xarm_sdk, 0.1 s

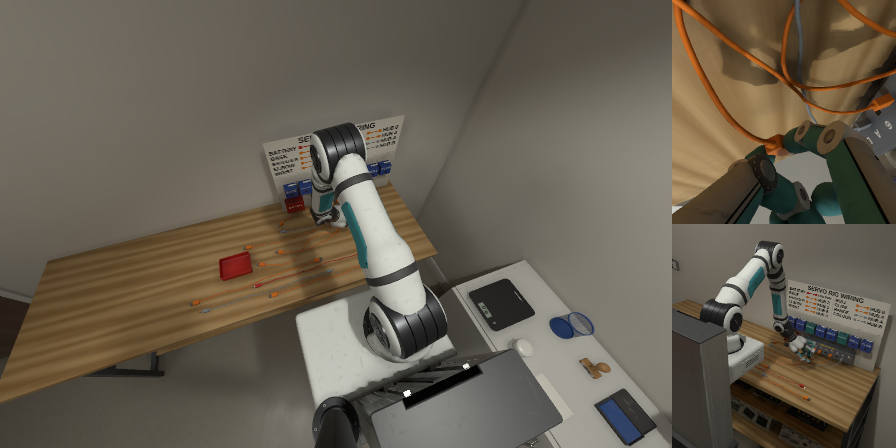R 590 -102 74, 28 -59 -75, 33 -68 66, 38, tips 0 28 100, 11 -2 145, 16 22 108, -15 20 107, -16 -3 147. Camera 11 164 949, 53 -19 -83, -33 -95 0
arm.set_servo_cartesian([589.7, -102.4, 74.4, 138.9, 0.5, 25.7])
arm.set_gripper_position(203)
arm.move_thumb(0.0, 28.2, 99.7)
arm.move_index(10.8, -1.8, 144.7)
arm.move_middle(16.1, 21.6, 107.9)
arm.move_ring(-15.3, 20.4, 107.2)
arm.move_little(-15.7, -3.1, 146.7)

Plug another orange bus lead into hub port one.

arm.set_servo_cartesian([608.6, -84.8, 74.6, 139.1, 0.2, 41.2])
arm.set_gripper_position(204)
arm.move_index(3.3, -1.7, 140.7)
arm.move_middle(16.1, 21.7, 107.9)
arm.move_ring(-15.4, 20.6, 107.4)
arm.move_little(-6.0, -2.1, 142.0)
